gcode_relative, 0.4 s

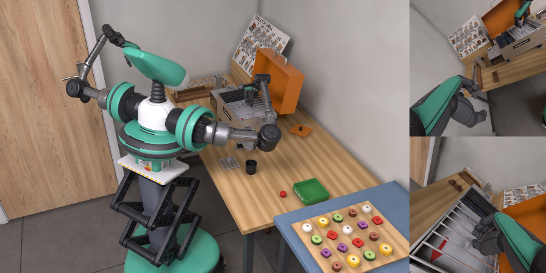R 535 -199 213, 4 -2 -100, 58 81 1, 5, tips 15 39 124, 24 60 125, 6 58 126, -10 40 66, -21 39 59. L 305 367 402, 0 0 -100, -94 34 0, 35, tips 15 -22 124, 24 -72 126, 6 -72 125, -10 -41 66, -22 -39 60. Base. Camera -1015 -1035 1265, 66 48 -58, 57 -82 -4

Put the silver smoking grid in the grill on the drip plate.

T1 G91 G1 X2.0 Y0.5 Z0.6 A0.9 B0.6 C0.0 S16.5
T1 M100 (thumb) 0.1 -12.0 -0.1
T1 M100 (index) 0.1 6.0 0.1
T1 M100 (middle) -0.1 9.7 0.2
T2 G91 G1 X0.0 Y0.0 Z0.0 A0.0 B0.0 C0.0 S35.4
